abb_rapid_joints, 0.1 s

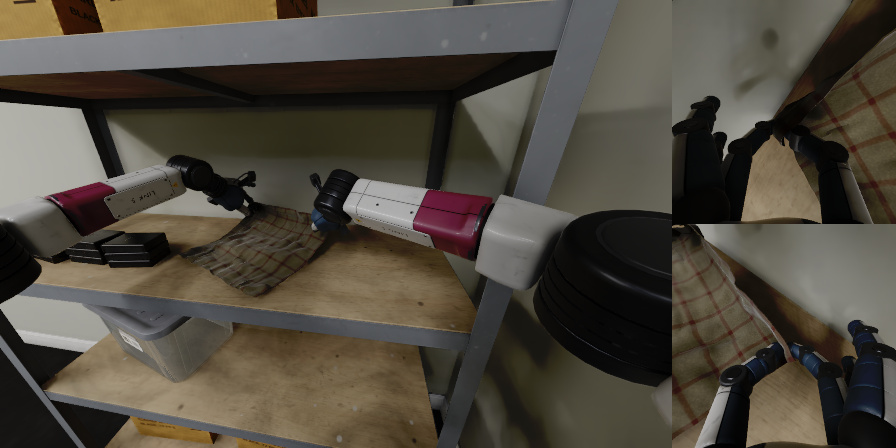R joints 129 -11 82 55 63 48 -60, 813 219 1030, 77 38 -52, 61 -69 40, 0, tips 0 -8 146, 23 78 145, 0 8 148, -23 78 145. L joints 129 57 85 66 86 46 -134, 860 492 1033, 81 -2 -59, -49 -57 -66, 0, tips 0 4 142, 23 -78 145, 0 -8 149, -23 -77 145. Torso joints 85. Camera 278 27 1253, 88 28 -38, 30 -95 0
T_ROB_R: MoveAbsJ [129.2,-11.5,82.1,54.5,62.6,48.3,-60.5], vmax, fine, tool0;
T_ROB_R: g_MoveTo 0.0;
T_ROB_R: Set_thumb [0.0,-8.5,146.1];
T_ROB_R: Set_index [23.0,77.9,144.9];
T_ROB_R: Set_middle [0.0,8.0,148.2];
T_ROB_R: Set_ring [-23.0,77.9,144.9];
T_ROB_L: MoveAbsJ [128.8,57.4,85.1,66.1,85.8,46.5,-134.0], vmax, fine, tool0;
T_ROB_L: g_MoveTo 0.0;
T_ROB_L: Set_thumb [0.0,3.9,142.5];
T_ROB_L: Set_index [23.0,-78.0,145.2];
T_ROB_L: Set_middle [0.0,-7.5,149.3];
T_ROB_L: Set_ring [-23.0,-77.4,145.0];
Set_torso [85.2];

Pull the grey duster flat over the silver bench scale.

T_ROB_R: MoveAbsJ [126.8,-12.1,80.9,50.8,61.5,44.5,-62.1], vmax, fine, tool0;
T_ROB_R: Set_thumb [0.0,22.9,125.4];
T_ROB_R: Set_index [23.0,78.5,144.5];
T_ROB_R: Set_middle [0.0,-38.0,113.3];
T_ROB_R: Set_ring [-23.0,78.5,144.5];
T_ROB_L: MoveAbsJ [127.7,53.5,83.2,62.8,81.5,44.6,-126.9], vmax, fine, tool0;
T_ROB_L: g_MoveTo 0.1;
T_ROB_L: Set_thumb [0.0,-20.4,127.0];
T_ROB_L: Set_index [23.0,-77.7,145.3];
T_ROB_L: Set_middle [0.0,39.3,111.4];
T_ROB_L: Set_ring [-23.0,-78.1,145.2];
